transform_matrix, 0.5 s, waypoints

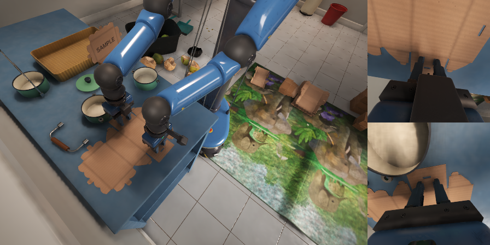R 608 -64 14, 0 0 -100, -100 -6 0, 30. L 598 117 14, 0 0 -100, -100 -6 0, 30. Base. Camera 768 309 593, -46 -27 -85, -64 76 10
right matrix: 0.063 -0.998 0.005 0.608 -0.998 -0.063 0.000 -0.064 0.000 -0.005 -1.000 0.014; gripper: 0.030
left matrix: 0.065 -0.998 0.003 0.598 -0.998 -0.065 -0.004 0.117 0.004 -0.003 -1.000 0.014; gripper: 0.030
base: 0.000 0.000 0.000

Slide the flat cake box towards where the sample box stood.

right matrix: 0.055 -0.998 -0.004 0.561 -0.999 -0.055 -0.002 -0.054 0.002 0.005 -1.000 0.011
left matrix: 0.057 -0.998 -0.003 0.548 -0.998 -0.057 0.003 0.127 -0.003 0.003 -1.000 0.010
base: 0.000 0.001 0.000
